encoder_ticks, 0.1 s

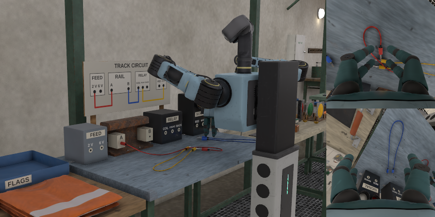R joints 53 111 -34 128 113 -98 -101, 303 -400 218, 0 0 -100, -58 82 0, 112, tips 19 -66 131, 19 66 131, -19 66 131, -19 -66 131. L joints 112 4 -103 120 104 -69 47, 251 -51 92, 0 1 -100, -43 90 1, 25, tips 19 21 131, 19 -21 131, -19 -21 131, -19 21 131. Torso joints 648. Base. Camera -747 1399 467, 66 -73 -14, -74 -67 0
2652,3311,1659,3499,3328,931,899,112,19,-66,131,19,66,131,-19,66,131,-19,-66,131,3325,2091,871,3416,3235,1258,2581,25,19,21,131,19,-21,131,-19,-21,131,-19,21,131,648,0,0,2048

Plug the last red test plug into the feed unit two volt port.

2652,3311,1659,3499,3328,931,899,112,19,-66,131,19,66,131,-19,66,131,-19,-66,131,3288,2068,810,3411,3170,1302,2609,26,19,21,131,19,-21,131,-19,-21,131,-19,21,131,648,0,0,2048
